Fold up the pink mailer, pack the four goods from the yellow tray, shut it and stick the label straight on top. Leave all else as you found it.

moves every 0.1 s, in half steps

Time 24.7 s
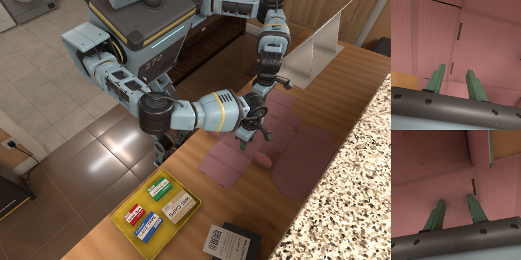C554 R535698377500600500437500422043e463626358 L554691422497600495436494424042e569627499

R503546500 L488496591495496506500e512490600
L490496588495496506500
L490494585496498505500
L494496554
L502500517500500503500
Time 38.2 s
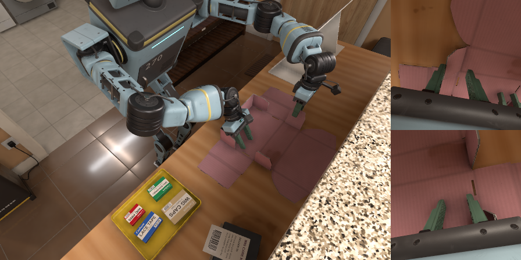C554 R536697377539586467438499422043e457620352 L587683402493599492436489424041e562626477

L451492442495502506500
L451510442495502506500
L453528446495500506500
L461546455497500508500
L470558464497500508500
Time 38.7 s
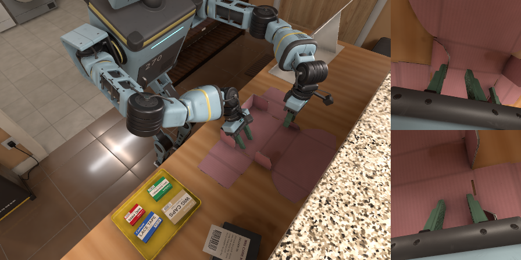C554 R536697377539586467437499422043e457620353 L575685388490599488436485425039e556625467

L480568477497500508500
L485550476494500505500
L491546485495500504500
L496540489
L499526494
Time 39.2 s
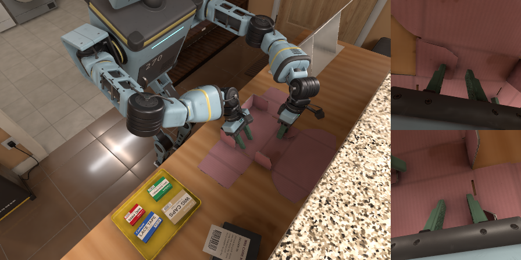C554 R536697377539586467438499422043e457620352 L572696385487598485436480426040e553633464

L502510497
L509482505496500495500
L525458517497500485484
L570466544505498471500
L602496561515496464486
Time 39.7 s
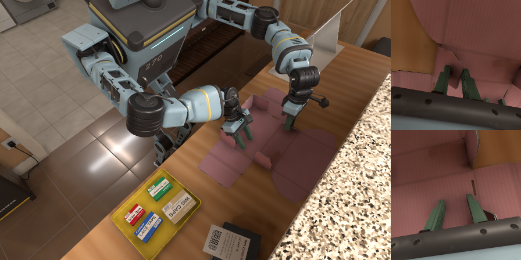C554 R536697377539586467438499422043e457620352 L581689391502599486434491425020e558629471

L578508543514496475500
L535512517507498490484
hold
hold
hold
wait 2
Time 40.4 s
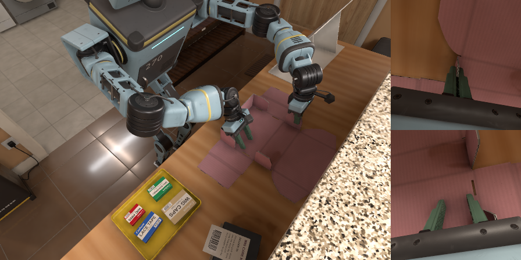C554 R536697377539586468438499422043e457620352 L588690395511599491435500424002e560627473

L494494505500500500504
L485484513498500499500
L477476520495500496500e523474543
L472476524495502494500
L465480526493502492500
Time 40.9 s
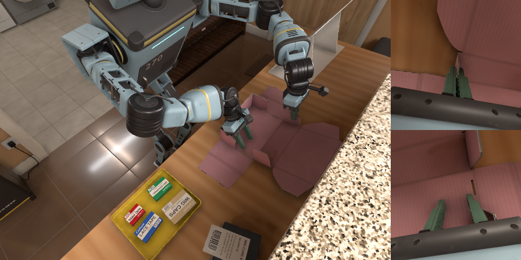C554 R536697378540586468438499421043e457620352 L585687399516598487436500423003e564623482

L461486528492504494504
L458492528492504494500
L458502526494504495500
R499540492 L458514526495504494500
L458524525495502494500
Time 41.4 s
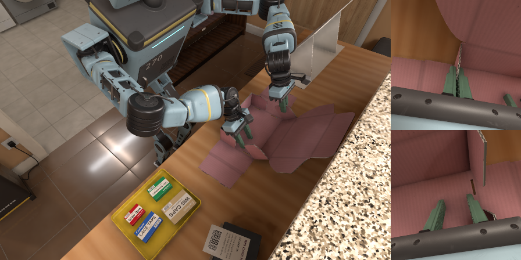C554 R536697378539586469439499421043e457620352 L576685407527594478436500423003e568621494

L460534520495490494500
L463542509496478495500
L471546498494472495500
L482550491489474494500
L494554488490482493500
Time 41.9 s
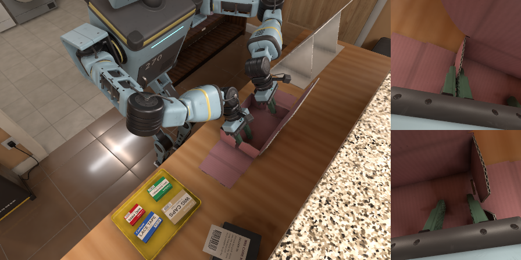C554 R536697378539586468439499421044e457620353 L569690410541589479450502413004e568625492

L503556487490490493504
L508552486490496493500
L507546490495500494504
L505538494
hold
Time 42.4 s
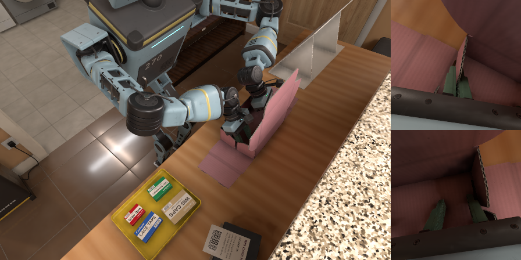C554 R536697378539586468438499422043e457620353 L568696409550583477458500409003e567629489

hold
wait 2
L505534496497502498500
R496536495499504502500 L505534496494502495500
R494510498507506508500e502494501
R490476503515506517500e498476499
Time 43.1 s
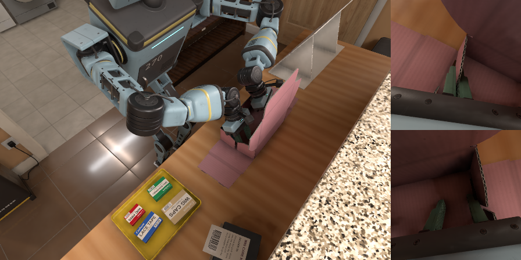C554 R535697378534589471436500423043e457620353 L568697409551583477457501410003e567629489

R494434505519502522500e494458498
R499404504520500520500e494448501
R492404491523500523500e484450495
R477422475525500524497
R459452448522500517500
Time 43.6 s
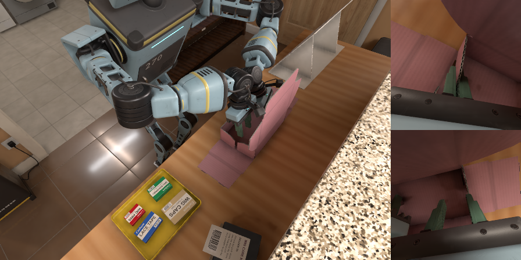C554 R530674375515598489436502423040e453608351 L568697409551583477457501410003e567629489

R442486428520500513500
R435506417518500509500
R438516417517500508500e424516462
R440534424515498507500e435520470
R443550426512498504500e441528475
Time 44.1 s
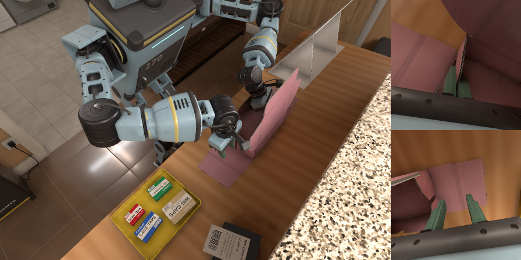C554 R513677354508600505437509423040e434612340 L568697409551583477457501410003e567629490

R447564431508500503500
R454566439505500504500
R475542463
R493516487
hold
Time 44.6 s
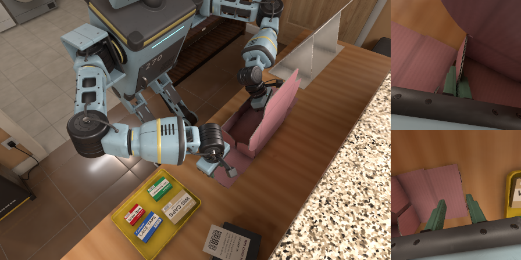C554 R504687344507599508436511424040e425619337 L568697409551583477457501410003e567629490

hold
R502540497
R501570498
R502564501
R506536502e506510502
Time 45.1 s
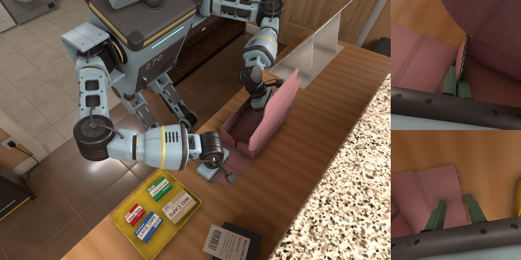C554 R504697345507599508436511424040e426624337 L568697409551583477457501410003e567629490

R509518505
R512512507
R516510512
R518508516 L504534495
R516506512
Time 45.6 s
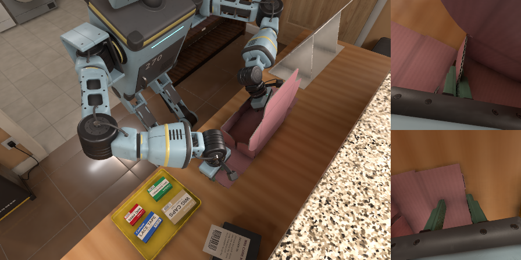C554 R505698346506600507436509424042e428623338 L568697409551583477457501410003e567629490

R510502507
R510500507
R511496509
R511484509
R513474510
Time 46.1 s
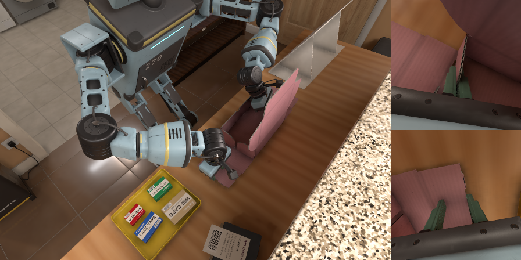C554 R505697346506600507436509424042e428623338 L568697409551583477457501410003e567629490

R519466517505500496500
R526462525
R535462537506498495500
R545468547508498493507e527486508
R552482557e534488511
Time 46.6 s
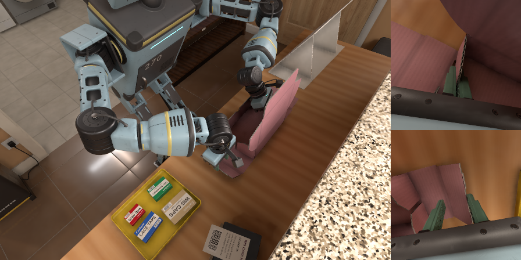C554 R510684352506600507435509424044e431618339 L568697409551583477457501410003e567629489

R555498560
R547514551
R531524532
R509508505
R489486481504500498485
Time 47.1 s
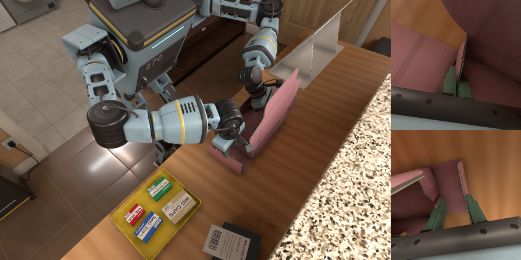C554 R517680360507599509436512424040e438616341 L568697409551583477458501409003e567629489

R470486457501500498500
R454496439499498502472e448496483
R445512430498500503500e449498484
R447522431495500504489e450500487
R457538441495500504500
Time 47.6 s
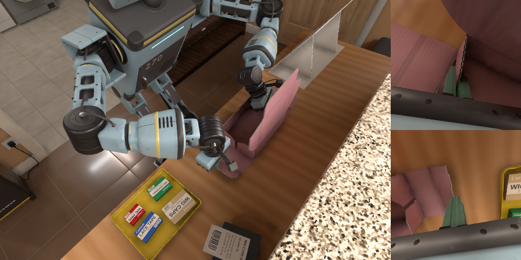C554 R503681343506600506436509424000e425615337 L568697409551583477457501410003e567629489

R469556456496500505500
R487576477
R502582497
R508554503
R504520501
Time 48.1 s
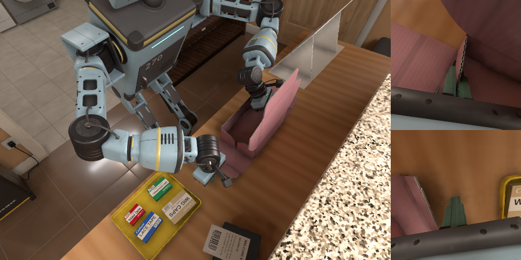C554 R500697340504600505436507423000e423623337 L568697409551583477457501410003e567629489

R502504497
hold
R504502501
R518496516506500495500 L505532496492502494500
R534492534513500490500e509500502 L505532496489502491500
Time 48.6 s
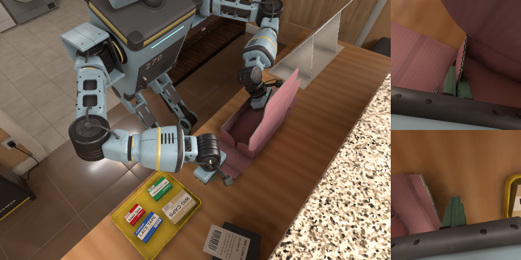C554 R501696342506600507436509424000e423623337 L568697409551583476457501410003e567629489

R543498546515500487500e513504503
R545504547515500487500
R541506544518500486500
R536500538518500486500
R525488524
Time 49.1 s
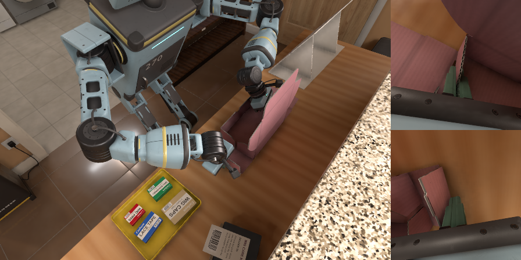C554 R512696354519596523438530427000e426626337 L568697409552582476457501410003e567629490

R514474511
R516462515496500502500
R519460517492500507500
R521460521487498510500e537464511
R525462524485498513512e548460517
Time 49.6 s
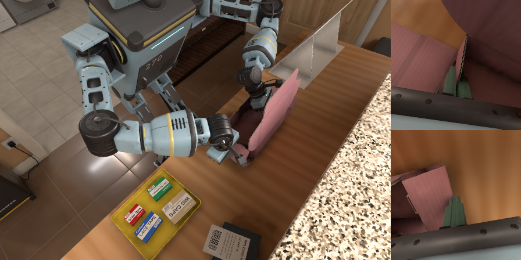C554 R515685358513598516437520425000e431621339 L568697409552582476457501410003e567629490

R526462528485500513500e550460521
R530468530487500510526
R533474533492500507500
R535480537498500503528
R536488538500500500500 L504532498
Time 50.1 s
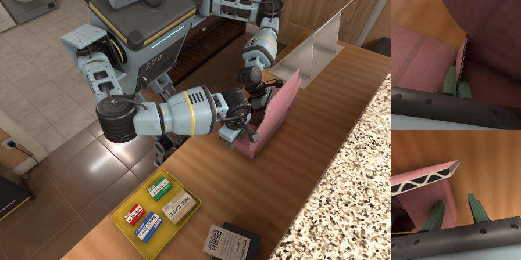C554 R521677366507599508436510424047e443613344 L568697409552582476457501410003e567629489

R538500539502500497519
R537518534498500493500
R533530526490502487497e521504511
R523542513481502485500e512502507
R516548499475504483493e503500502
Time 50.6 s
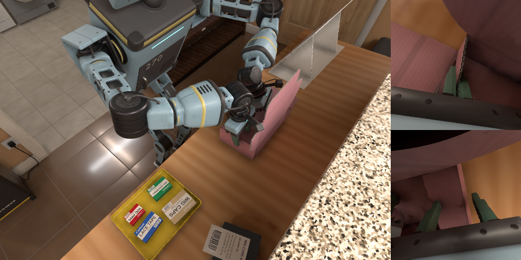C554 R530682374515599501436510424062e450614348 L568697409552582476457501410003e567629489

R510548490472504481500
R505546484470502480493
R505544484470502480500
R505536484472502481493
R505526486477500485500
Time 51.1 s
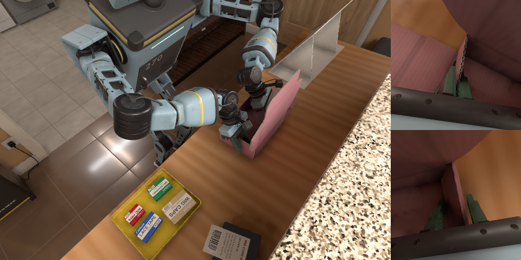C554 R531693371535590473436502423042e450616348 L568697409552582476457501410003e567629489

R503518487483500489493
R498512483491500495500
R491506478497500500493
R495500481
R496496482498502503493
